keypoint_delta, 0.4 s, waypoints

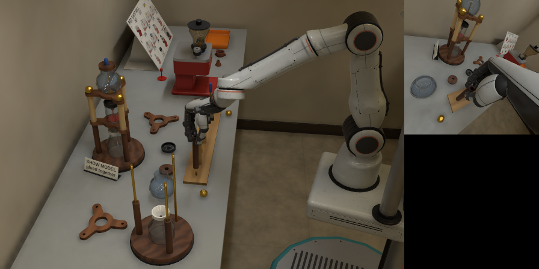R -28 1047 1411, -9 99 -6, -56 0 83, 10, tips 21 51 176, 34 82 178, 9 83 177, -14 61 80, -31 60 72. Base. Camera 1244, 0 59 81, 100 1 0

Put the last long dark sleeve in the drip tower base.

R494421451496499507506500489t503514496i498491497m500494498r500500500l501500500 B500500500
